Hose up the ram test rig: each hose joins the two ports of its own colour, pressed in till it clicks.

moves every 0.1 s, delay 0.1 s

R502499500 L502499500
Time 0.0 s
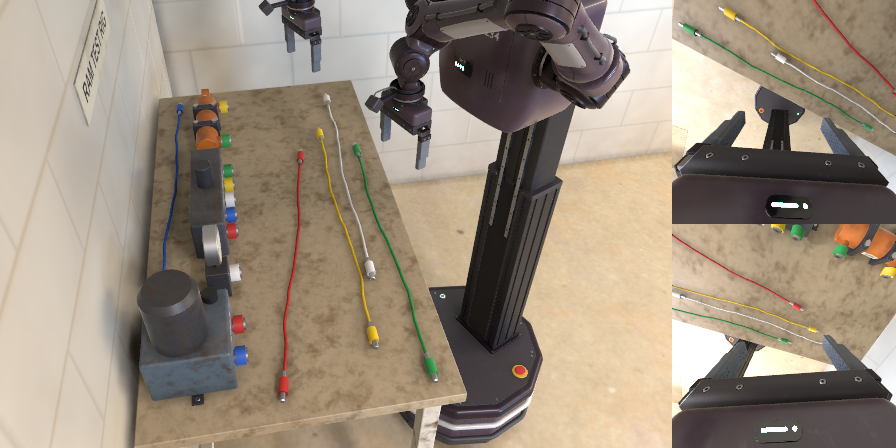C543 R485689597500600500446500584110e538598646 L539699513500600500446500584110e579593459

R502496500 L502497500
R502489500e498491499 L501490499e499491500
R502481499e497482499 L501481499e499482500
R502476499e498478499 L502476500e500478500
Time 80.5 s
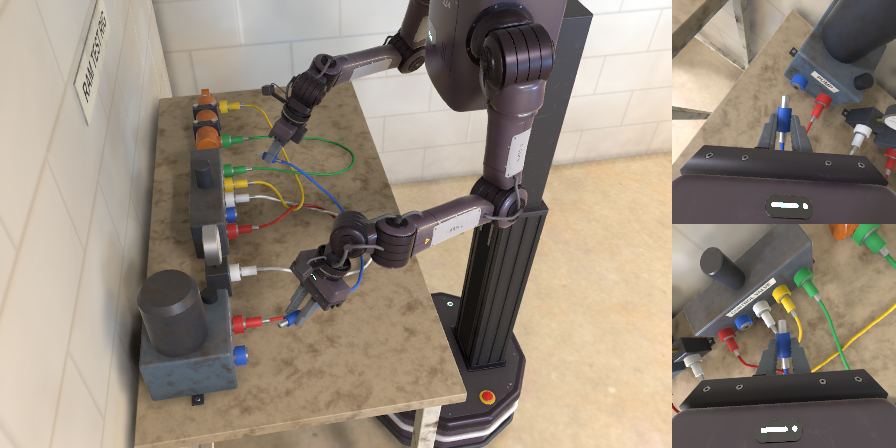C543 R462738560453588495527520594018e553697626 L483737434452587486443481580019e585704481

R507516472507485494500 L500516502497516492500
R505517472506485494500 L499518502497516492500
R503518473506484495500 L497520502497516492500
R498521477506486495500 L493521501496515492500
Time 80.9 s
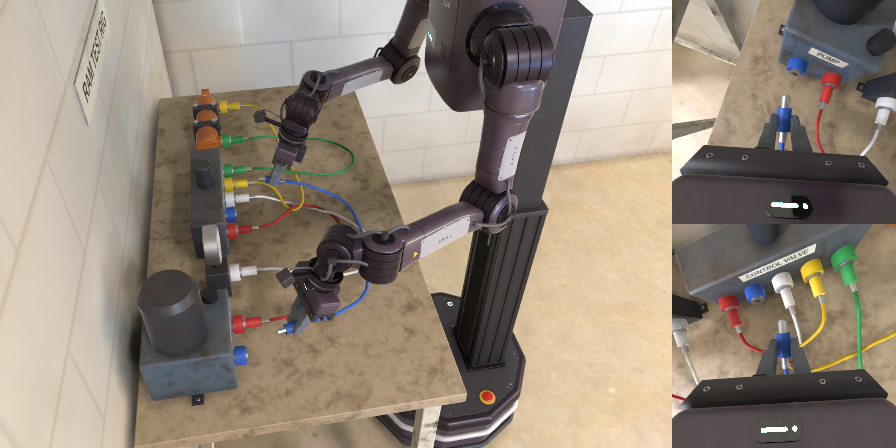C543 R464746547462592494505509599018e546700615 L482745434460592493463491592019e579703477

R491523482505488496500 L490522500496514493500
R485522488503491497500 L486522499497511495500
R483520495502494498500 L484520498498507498500
R484518498501495499500 L484517498499504499500
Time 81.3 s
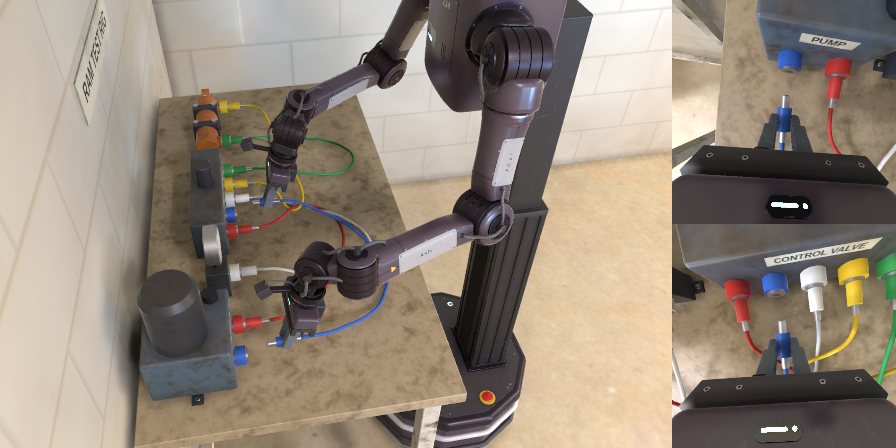C543 R459756540469595495489502599018e537698608 L476756434468595495480498598019e575701466

R486515499501496500500 L486514499499503499500
R492508500 L492507500
R498501501500500500500 L499501500
hold
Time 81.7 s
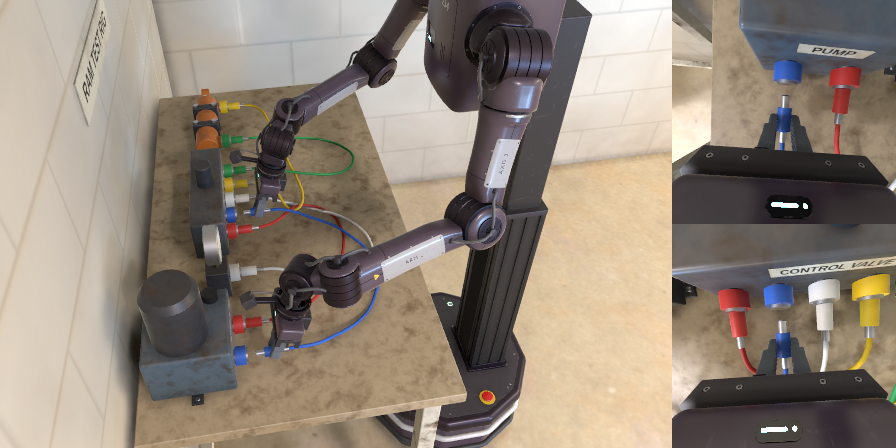C543 R454762539469595495484500599018e531696605 L471761433470595496484500599019e570699461

hold
hold
hold
L500499502500501500500
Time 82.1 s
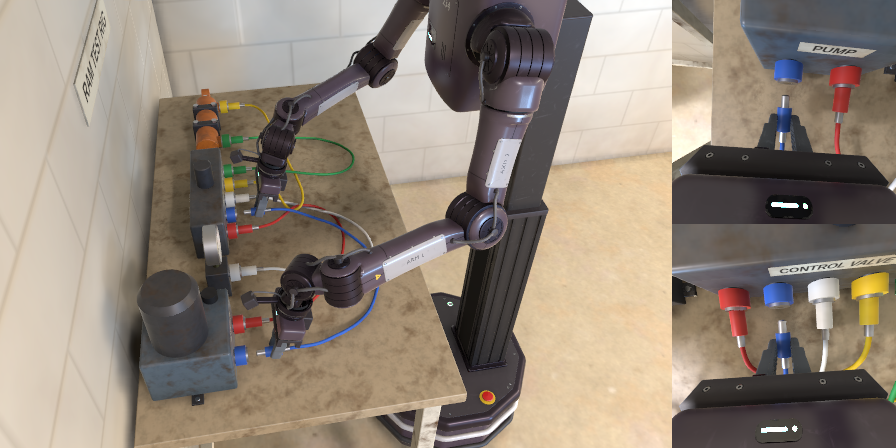C543 R454762539470595495485500599018e531696605 L471761433469595495484500599019e570699461

R500500501 L501498503
hold
hold
hold
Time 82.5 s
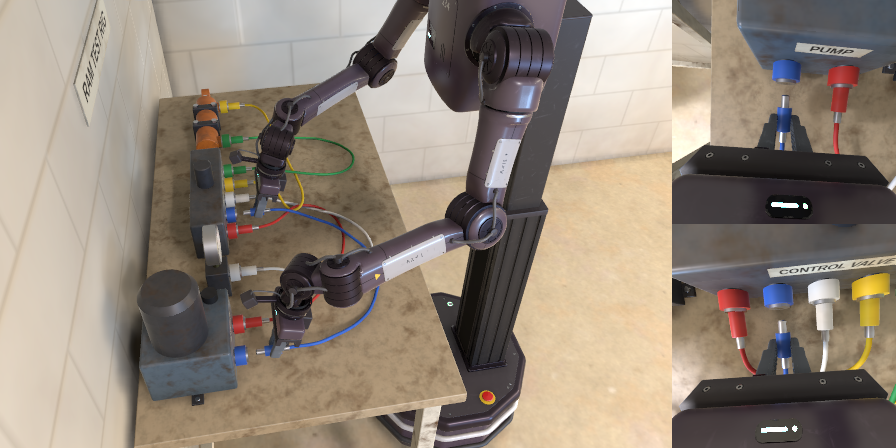C543 R454762539470595495485500599018e531696605 L471761433469595496485499599019e570699461

hold
R497498500500499500500 L497499499499500500500
R493497499 L494499498
R491498499500499500500 L492499499
R492499499 L492499500
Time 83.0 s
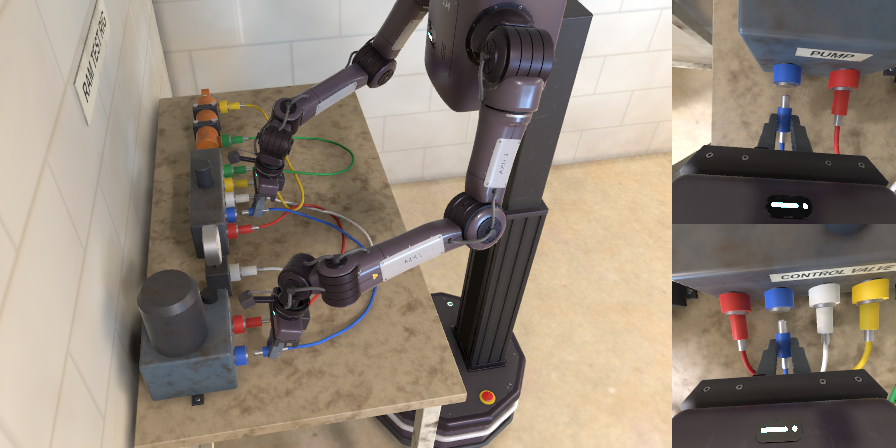C543 R452762539470595495484500599018e529695604 L470761432469595495485500599019e569698461

R493499500 L492498499
R493498500 L493498499
R491498500 L492498500
R488498499 L489498499
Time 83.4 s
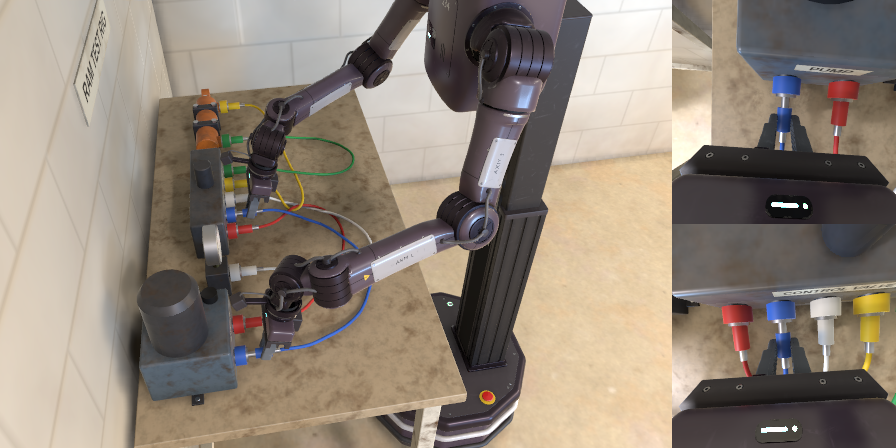C543 R449762538470595495483500599018e527694602 L466761432470595495485500599019e565697460

R484498498 L485498498
R481499498 L480498497
R477499497 L478498497
R473499496 L473499496
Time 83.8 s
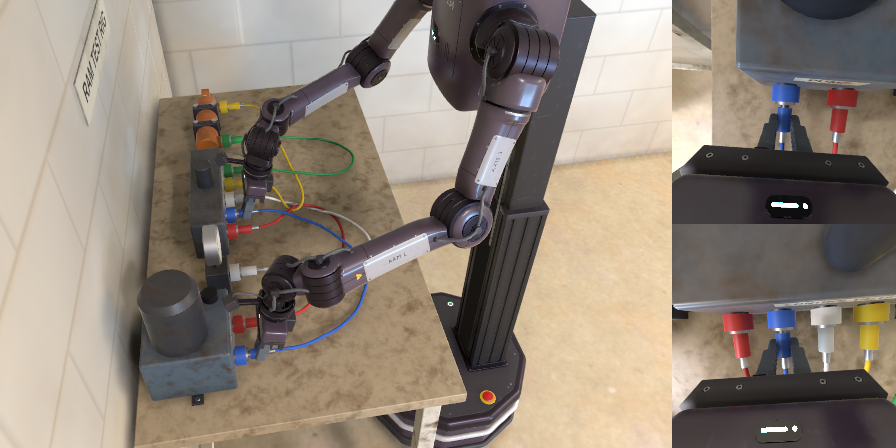C543 R446762537472596496483499598018e524692598 L464761432472596495485500599019e560695459

R475498496 L475499496
R477498497 L478498497
R483498498 L485498498500500504500
R490498499 L492498499
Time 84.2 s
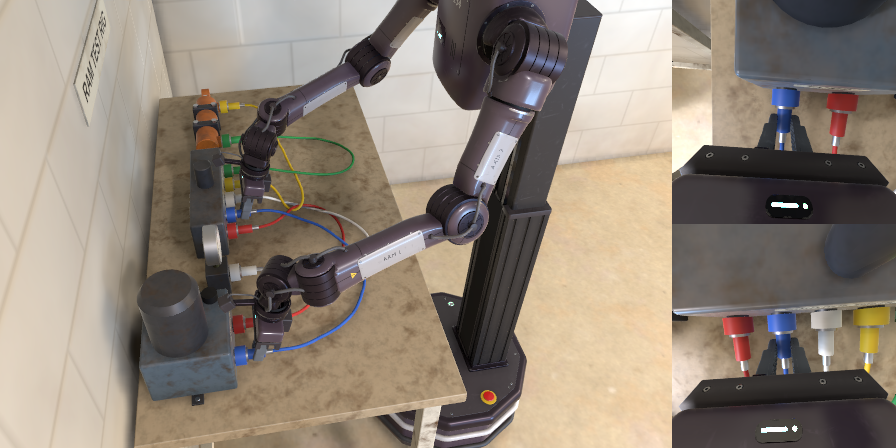C543 R445762537473596496482499598018e521691596 L463761431473596495485501599019e556693458

R498498500 L499498500
R503498502e506503513 L504498501
R504498502 L505498502
hold
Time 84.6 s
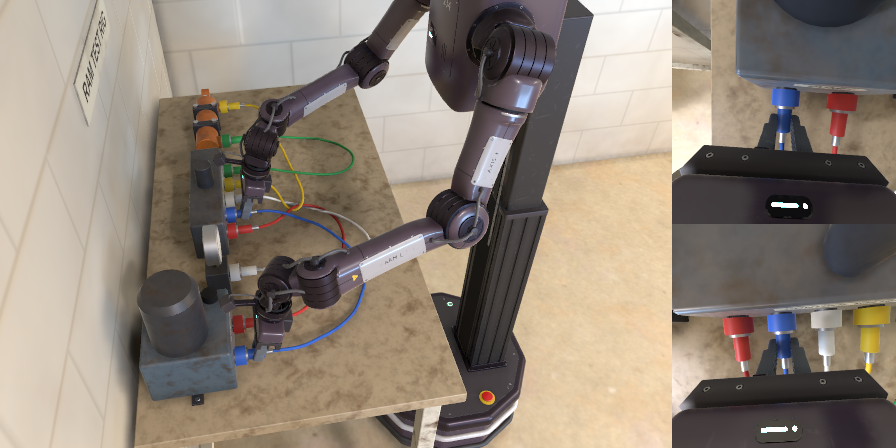C543 R445762537471596495483500599018e524693600 L463761431472596496485500599019e561696459

hold
hold
hold
L503497502 B500500500
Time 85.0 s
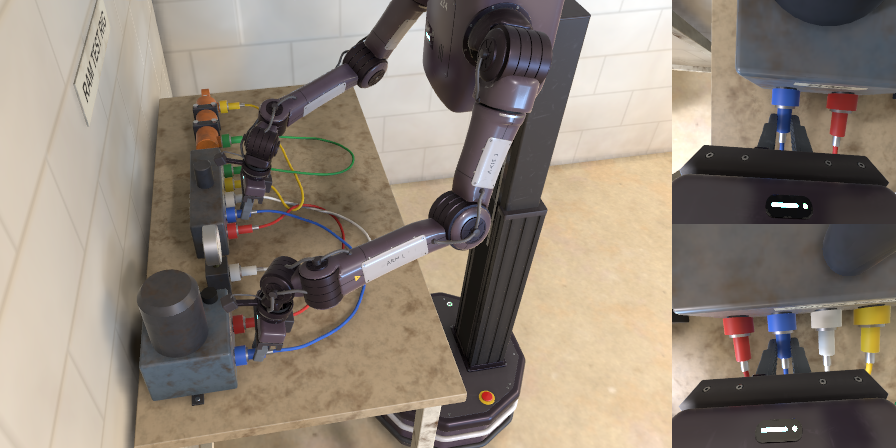C543 R445762537470595495483500599018e525693601 L463761431470595495485500599019e563696459

L503497502500500500500
hold
hold
R503498502500500501522 L503498502500500500522
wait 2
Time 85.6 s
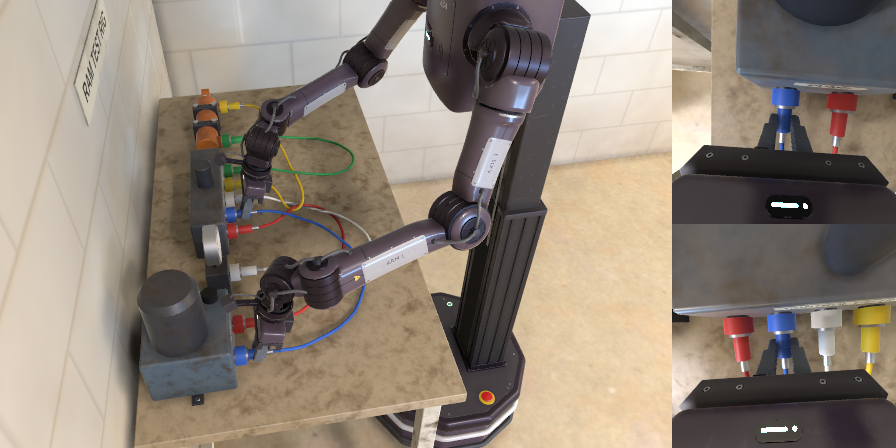C543 R445762537470595495483500599018e525693601 L463761431470595495485500599019e562696459

hold
hold
L501499501
R502496501 L501495501
